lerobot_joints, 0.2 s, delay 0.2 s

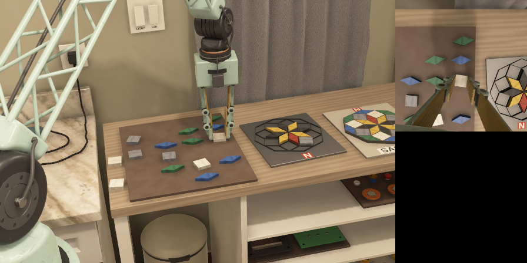R joints -29 50 96 0 34 -30, 755 405 40, 0 1 -100, 86 -51 0, 38. Torso joints 151. Camera -43 -733 792, 47 74 -48, 83 -56 -6
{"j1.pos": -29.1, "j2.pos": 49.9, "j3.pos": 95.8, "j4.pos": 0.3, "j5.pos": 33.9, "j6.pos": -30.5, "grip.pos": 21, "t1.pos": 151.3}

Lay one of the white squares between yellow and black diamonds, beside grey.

{"j1.pos": -29.0, "j2.pos": 49.1, "j3.pos": 95.6, "j4.pos": 0.3, "j5.pos": 35.0, "j6.pos": -30.6, "grip.pos": 19, "t1.pos": 151.3}
